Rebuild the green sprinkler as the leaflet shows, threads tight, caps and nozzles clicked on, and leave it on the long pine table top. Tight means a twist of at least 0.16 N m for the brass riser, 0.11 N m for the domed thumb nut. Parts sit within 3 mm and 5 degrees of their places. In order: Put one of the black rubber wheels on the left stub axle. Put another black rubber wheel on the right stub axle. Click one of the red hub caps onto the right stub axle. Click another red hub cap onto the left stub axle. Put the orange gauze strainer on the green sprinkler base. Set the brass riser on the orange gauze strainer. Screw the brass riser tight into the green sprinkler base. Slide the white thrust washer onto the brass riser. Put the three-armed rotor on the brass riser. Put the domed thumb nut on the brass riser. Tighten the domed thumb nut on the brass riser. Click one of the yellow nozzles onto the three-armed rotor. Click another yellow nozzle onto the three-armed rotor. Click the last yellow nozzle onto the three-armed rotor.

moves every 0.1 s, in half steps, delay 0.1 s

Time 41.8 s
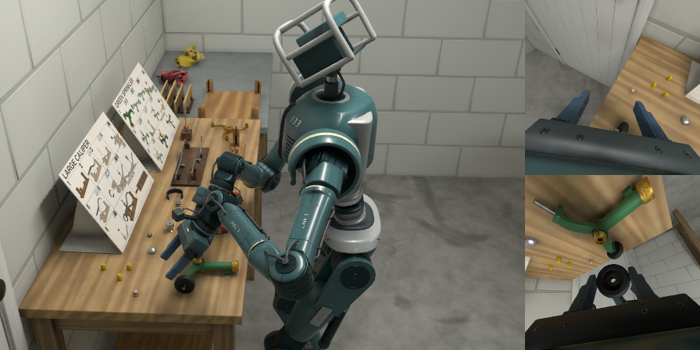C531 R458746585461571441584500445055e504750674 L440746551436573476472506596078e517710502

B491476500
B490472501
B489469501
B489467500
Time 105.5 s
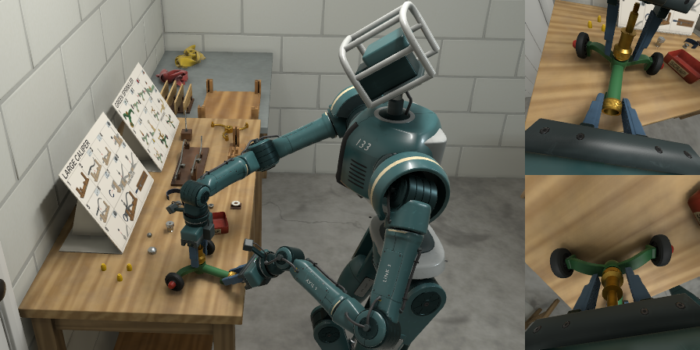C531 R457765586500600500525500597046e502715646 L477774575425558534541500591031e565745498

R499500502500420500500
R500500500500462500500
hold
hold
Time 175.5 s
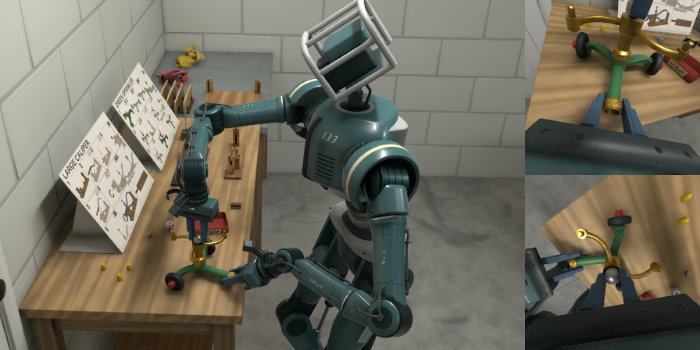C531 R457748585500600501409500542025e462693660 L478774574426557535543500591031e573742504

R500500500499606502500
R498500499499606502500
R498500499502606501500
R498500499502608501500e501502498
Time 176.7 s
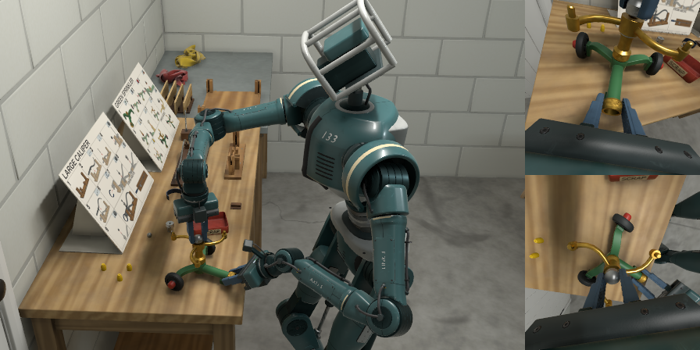C531 R457748585500600500597500525025e463698659 L478774574426557535543500590031e573742504

R501498503502606501500
R501498503501608503500
R501498503501608503500
R502498501502606501500
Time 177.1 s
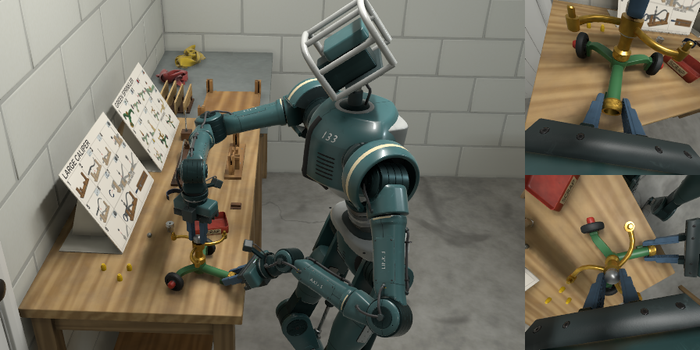C531 R457748585500600500584500446025e463700659 L478774574426557535543500590031e573741504

R502498501502606501500e501504498
R502498501501606503500
R502498501502606501500
R502498501500608500500
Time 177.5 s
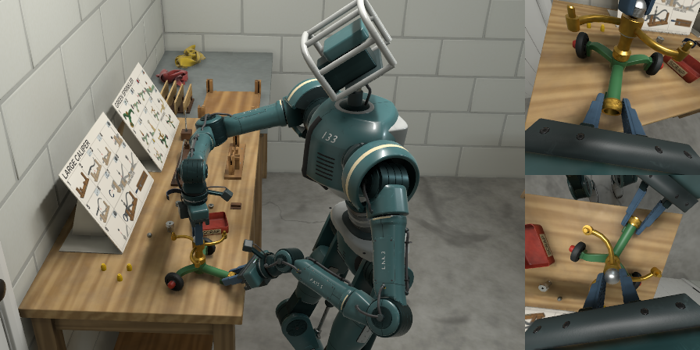C531 R457748585500600500518500402025e464702659 L478774574426557535543500590031e573742504

R502498501499606502500
R503498499500606500500
R503498499500606500500e503510497
R503498499499606502500
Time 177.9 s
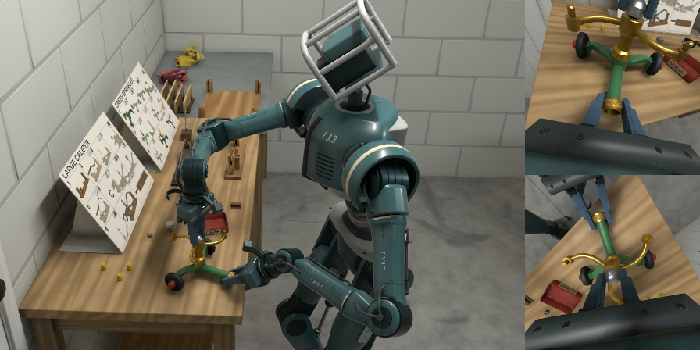C531 R457748585500600500440500420025e465706658 L478774574426557535543500590031e573742504

R501496498499598502500
R501496498500562500500
R501496498500522500500
hold
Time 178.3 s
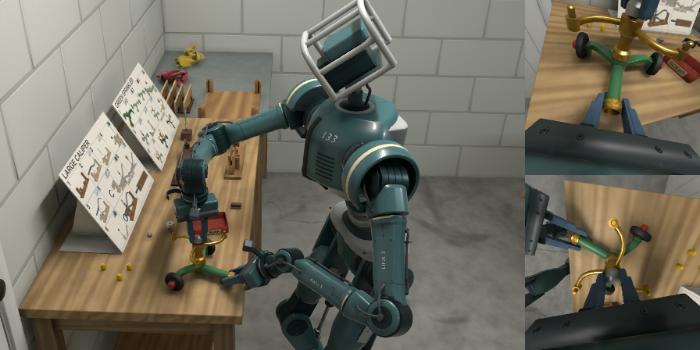C531 R457748585500600501403500474025e466709658 L478774574426557535543500590031e573742504

hold
R501496498499500502515
R501496498499500502512
hold
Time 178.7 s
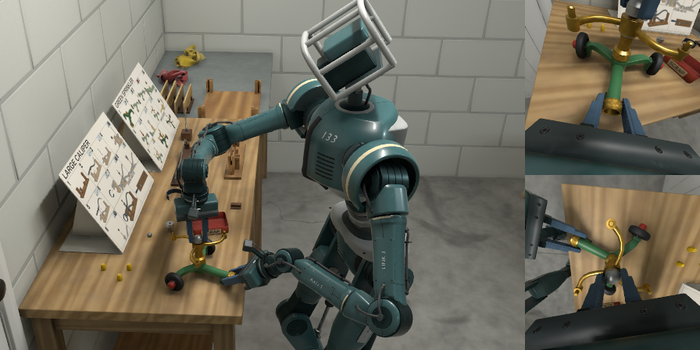C531 R457748585500600500403500476033e466709658 L478774574426557535543500590031e573742504

hold
R500502500501492498500
R500502500501454498500
R500502500500414500500e493480506
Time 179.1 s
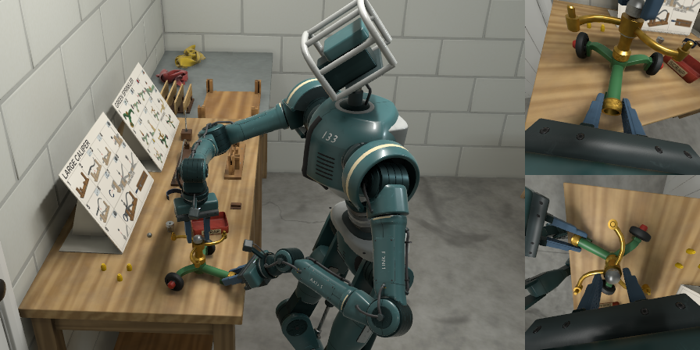C531 R457748585500600500405500469037e466709657 L478774574426557535543500590031e573742504

R499500502500398500500
R499500502501394498500
R500500500501392498500
R500500500498392499500
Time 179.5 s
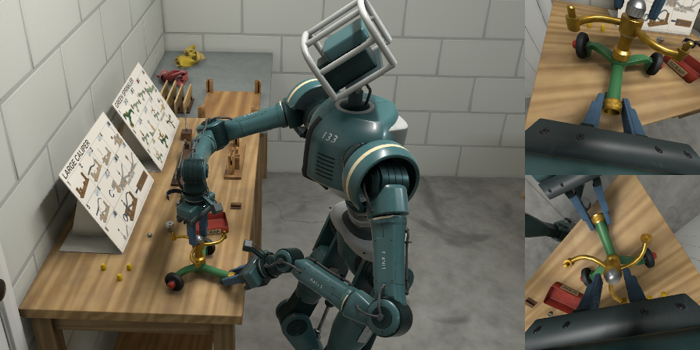C531 R457748585500600501454501411037e464705658 L478774574426557535543500591031e573742504

R500500500499392497500
R500500500501394498500
R500500500500394500500e496482500
R499500502500394500500
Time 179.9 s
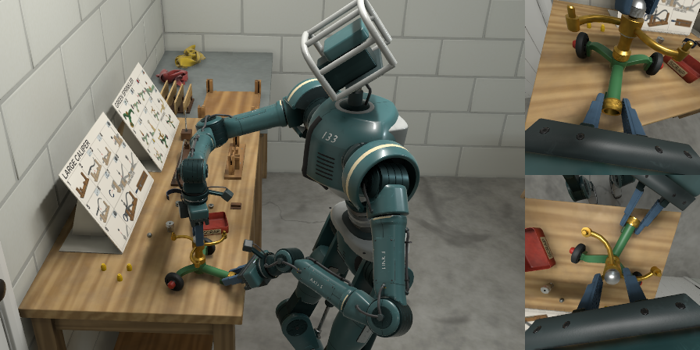C531 R457748585500600500535500406037e464703659 L478774574426557535543500591031e573742504

R500500500501394498500
R500500500501394498500
R500500500498392499500
R500500500498392499500e497486503
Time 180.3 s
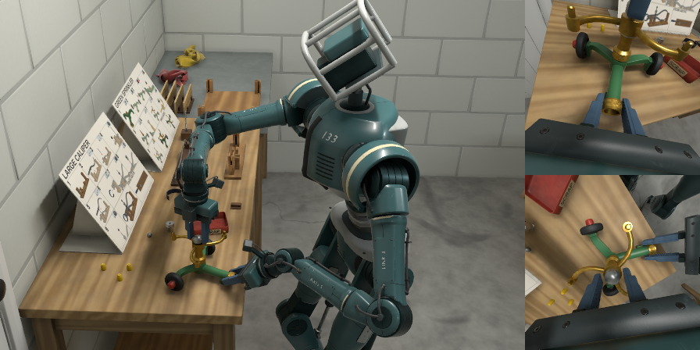C531 R457748585500600500592500461037e463700659 L478774574426557535543500591031e573742504

R500500500501392498500
R500500500501392498500
R500500500500394500500
R500500500500394500500
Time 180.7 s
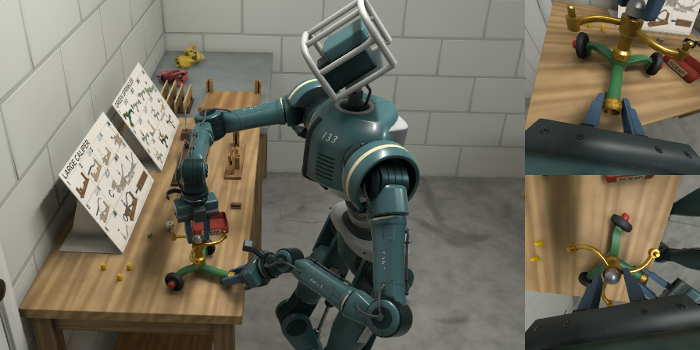C531 R457748585500600500591500542037e463698659 L478774574426557535543500591031e573742504

R500500500500394500500e498488499
R500500500499394497500
R500500500501394498500
R500500500500392500500
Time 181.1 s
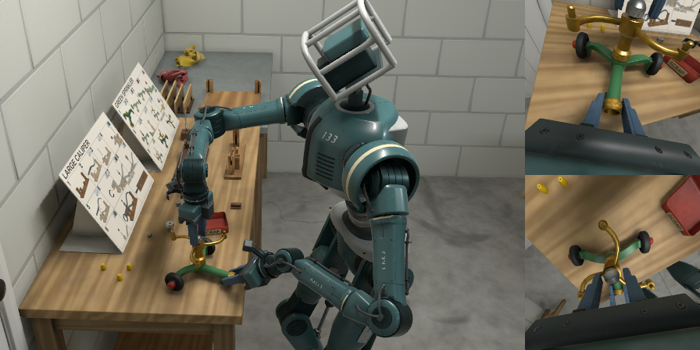C531 R457748585500600500532500595037e462696660 L478774574426557535542500591031e573742504

R500500500498392499500e498490504
R500500500499394497500
R500500500501394498500
R500500500500392500500
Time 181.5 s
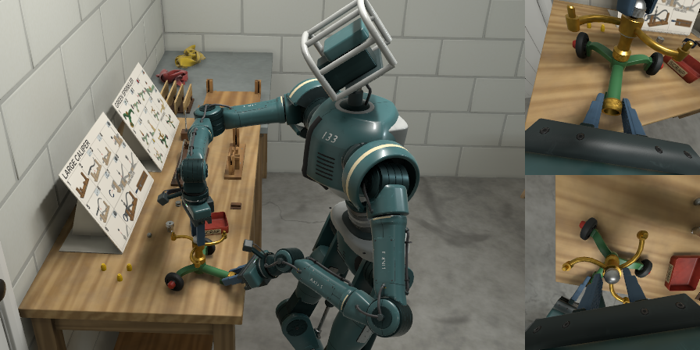C531 R457748585500600500452500588037e462694660 L478774574426557535542500591031e573742504

R500500500498394499500
R500500500500402500500e499490502
R500500500500438500500
hold
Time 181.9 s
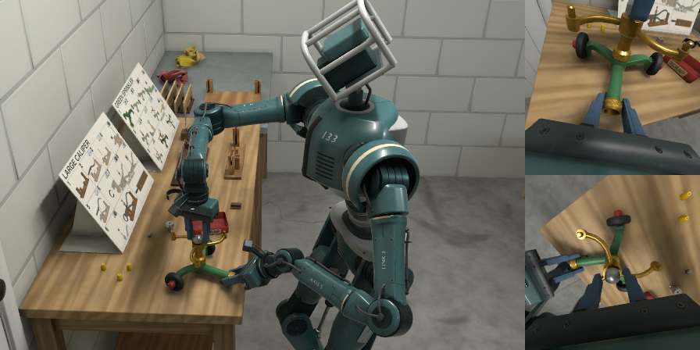C531 R457748585499600500405499531037e462693660 L478774574426557535542500591031e573742504

hold
R498500499500500500479
hold
R500500500
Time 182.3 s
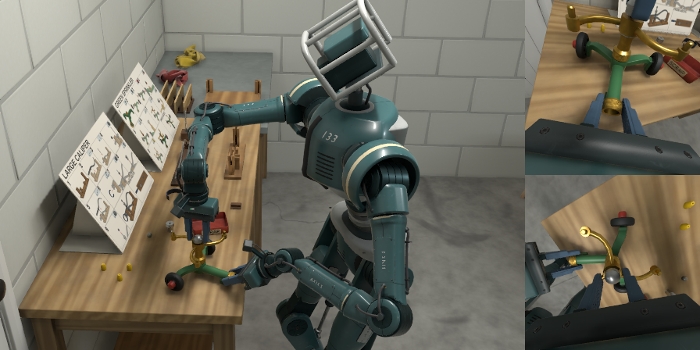C531 R457748585500600500404500527031e462692660 L478774574426557535542500591031e573741504

hold
R500500500500508500500
R500500500500546500500
R500500500500586500500
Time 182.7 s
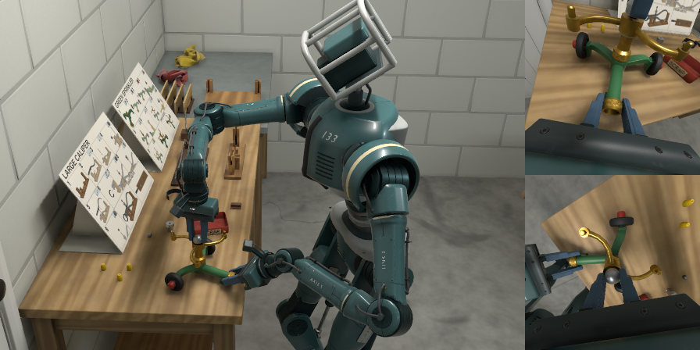C531 R457748585500600500406500534025e462692660 L478774574426557535543500591031e573741504

R500500500500604500500e500502500
R500500500501608503500
R500500500501608503500
R500500500501606503500
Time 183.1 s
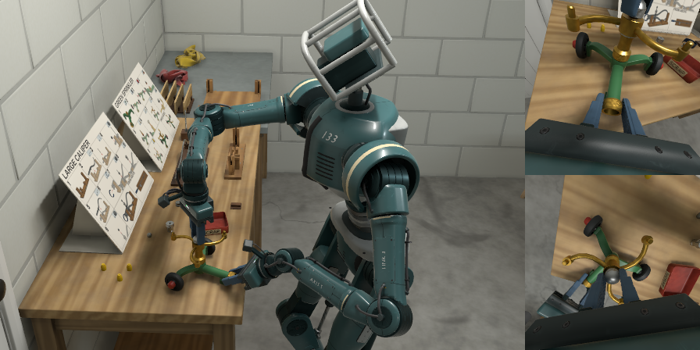C531 R457748585500600500458500591025e462693659 L478774574426557535542500591031e573742504

R499500502502608501500
R499500502500606500500e500502500
R499498502501606503500
R500498500501608503500
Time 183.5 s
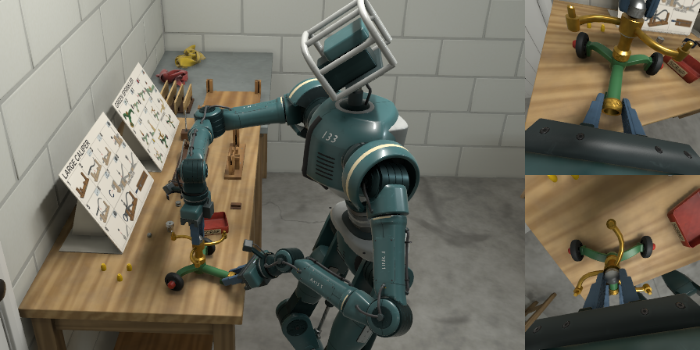C531 R457748585500600500538500593025e462695660 L478774574426557535543500590031e573742504

R500498500502608501500
R499498502500608500500
R499498502499608502500e500504504
R499498502501606503500
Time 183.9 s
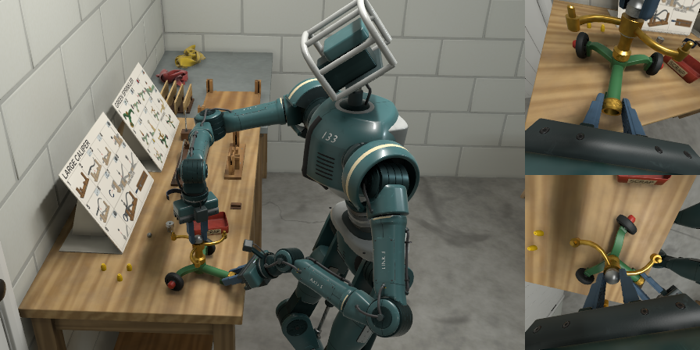C531 R457748585500600500594500535025e463698659 L478774574426557535543500590031e573742504

R499498502502606501500
R500498500502606501500
R502498501501608503500
R502498501501608503500e501504503
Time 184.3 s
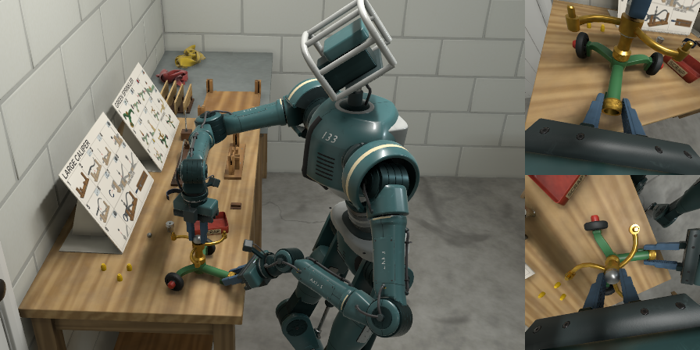C531 R457748585500600500589500455025e463700659 L478774574426557535543500590031e573742504

R502498501500606500500
R502498501500608500500
R502498501502606501500
R502498501501606503500
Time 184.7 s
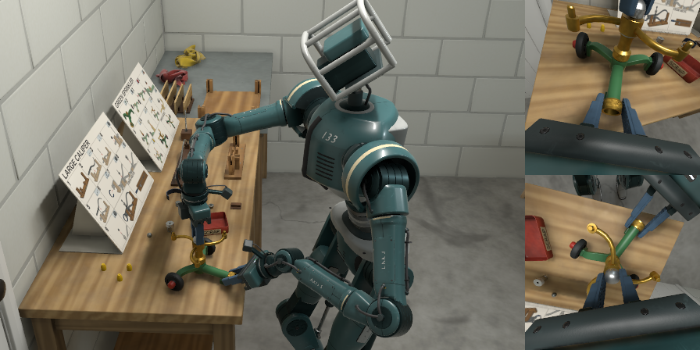C531 R457748585500600500528500404025e464702659 L478774574426557535543500590031e573742504

R502498501501608503500e503508499
R500498500500606500500
R500498500500606500500
R501496498499608502500
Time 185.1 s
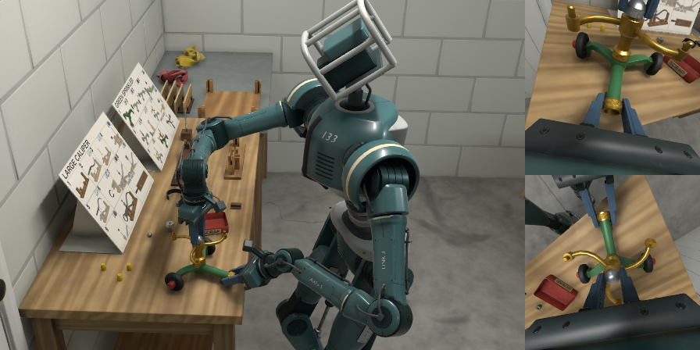C531 R457748585500600500449500414025e464705659 L478774574426557535543500590031e573741504

R501496498499606502500e503510499
R501496498499598502500
R501496498500562500500
hold
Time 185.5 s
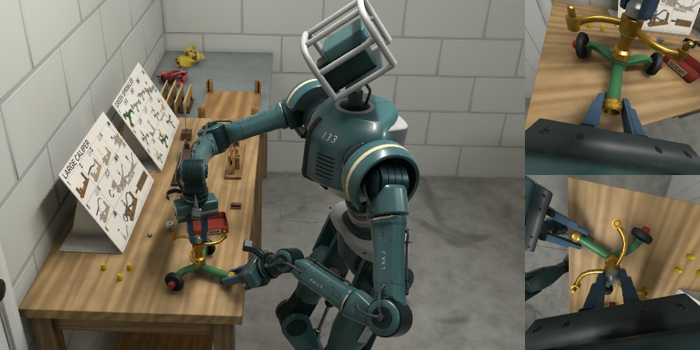C531 R457748585500600500404500472025e465708658 L478774574426557535543500590031e573742504

hold
hold
R500496500499500502515
R500496500499500502512
hold
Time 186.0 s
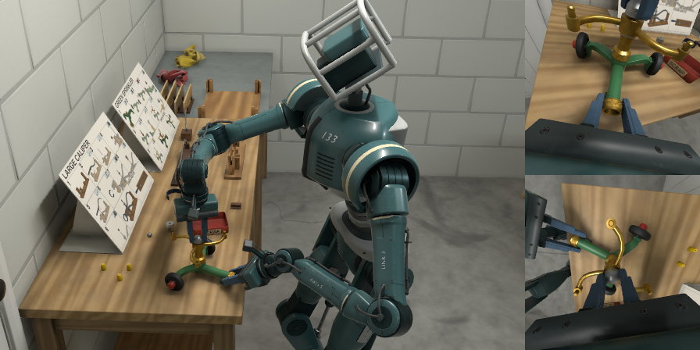C531 R457748585500600500403500476027e465708658 L478774574426557535543500590031e573742504

hold
R500502500501476498500
R500502500501432498500
R500502500500402500500
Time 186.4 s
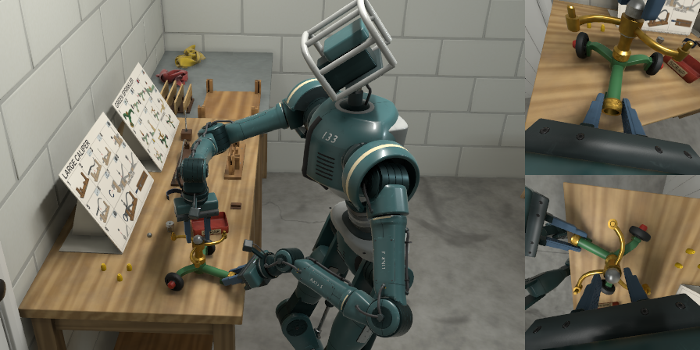C531 R457748585500600500405500469039e465708658 L478774574426557535543500590031e573742504

R500500500500394500500e494480504
R502500501501392498500
R499500502501392498500
R499500502501394498500
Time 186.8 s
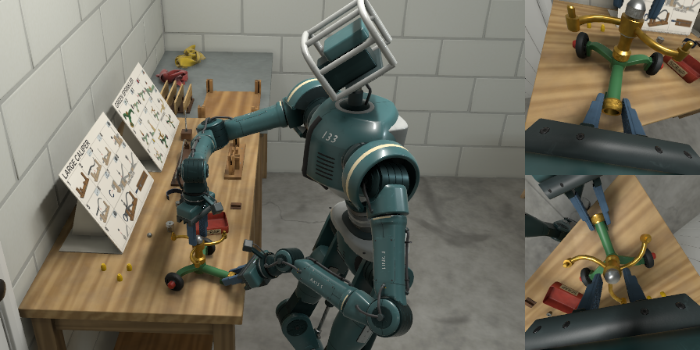C531 R457748585500600500455500411037e464704658 L478774574426557535543500590031e573742504

R500500500501394498500
R500500500499392497500e496484505
R500500500498392499500
R500500500500394500500
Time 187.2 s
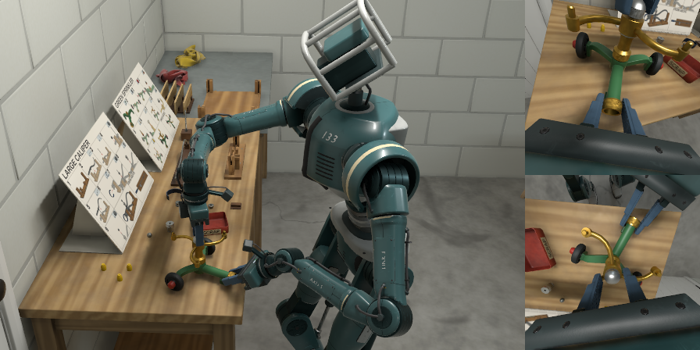C531 R457748585500600500535500406037e464701659 L478774574426557535543500590031e573742504

R500500500501394498500
R500500500501394498500
R500500500500392500500e497482503
R500500500500394500500
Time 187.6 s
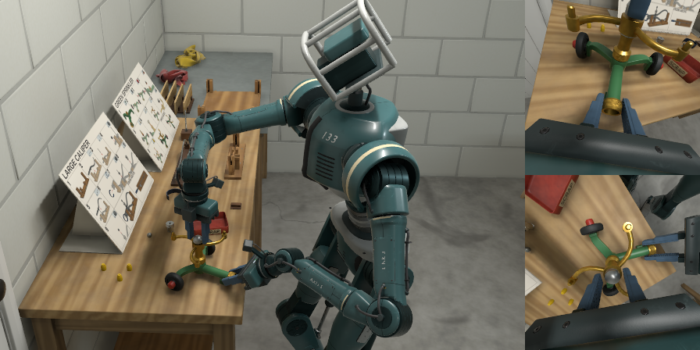C531 R457748585500600501592500461037e463700659 L478774574426557535543500591031e573742504

R500500500501394498500
R500502500501392498500
R500500500499394497500
R500498500499394497500
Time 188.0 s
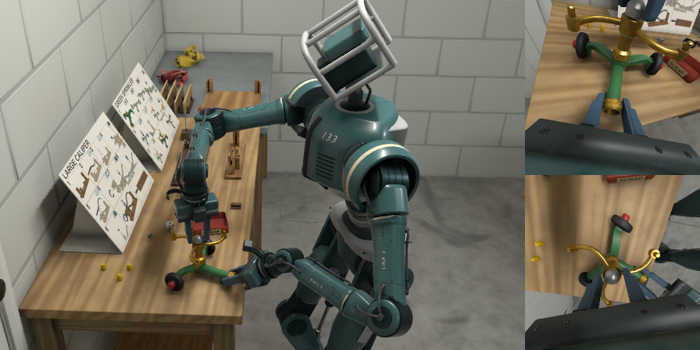C531 R457748585500600501591500542037e463697659 L478774574426557535543500591031e573742504

R500500500498392499500e498490499
R500500500500394500500
R500500500500394500500
R500500500500392500500
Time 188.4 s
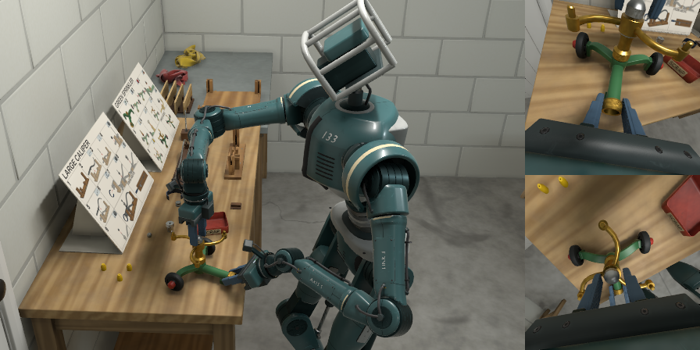C531 R457748585500600500532500595037e462695660 L478774574426557535543500591031e573742504

R500500500501392498500e498486499
R498500499499392497500
R500500500499394497500
R500500500500394500500
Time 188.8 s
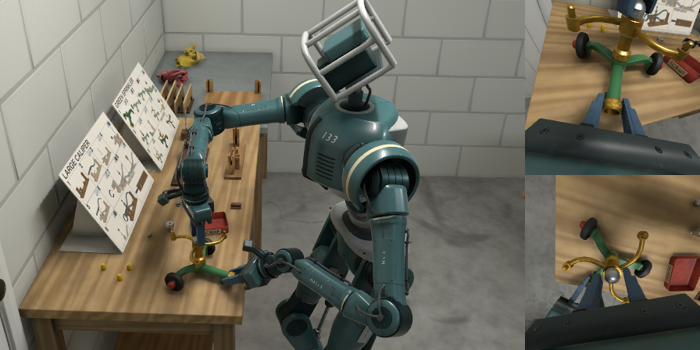C531 R457748585500600500451500587037e462693659 L478774574426557535543500591031e573742504

R500500500500394500500
R500500500500418500500
R500500500500462500500
hold
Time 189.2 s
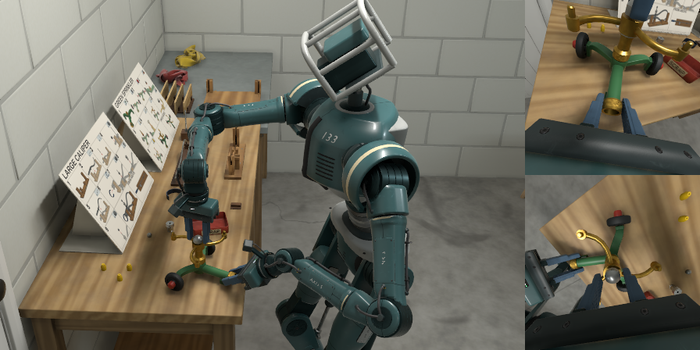C531 R457748585499600501405499532037e462693659 L478774574426557535543500591031e573742504

hold
R500500500500500500479
hold
hold
